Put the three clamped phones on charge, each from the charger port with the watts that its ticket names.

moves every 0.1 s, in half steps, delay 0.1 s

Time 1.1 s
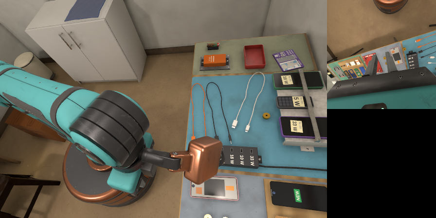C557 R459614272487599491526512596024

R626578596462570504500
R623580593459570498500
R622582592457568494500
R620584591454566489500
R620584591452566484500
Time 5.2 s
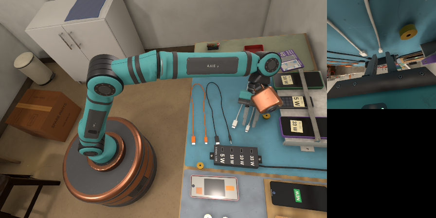C557 R540683329473571434593500462024

hold
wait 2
R499498499
hold
hold
R497498500500500500476
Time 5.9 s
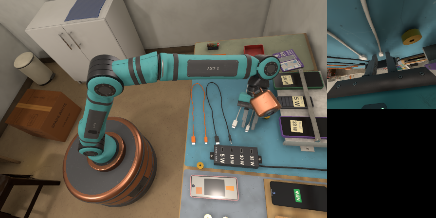C557 R539686328473571435592500462024

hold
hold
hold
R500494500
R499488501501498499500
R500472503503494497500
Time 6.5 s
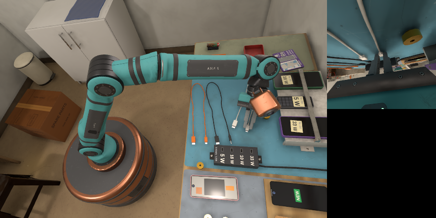C557 R539686328473571435592500462011

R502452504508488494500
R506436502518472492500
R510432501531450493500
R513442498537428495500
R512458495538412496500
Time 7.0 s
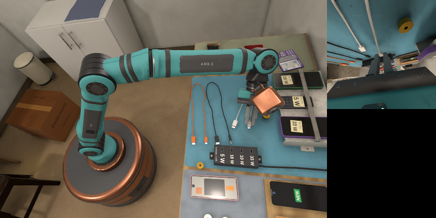C557 R540678329483577438597500474012

R514476494534404495500
R514486491528400493500
R514492491521398489500
R512494492512396484500
R512496492503396479500
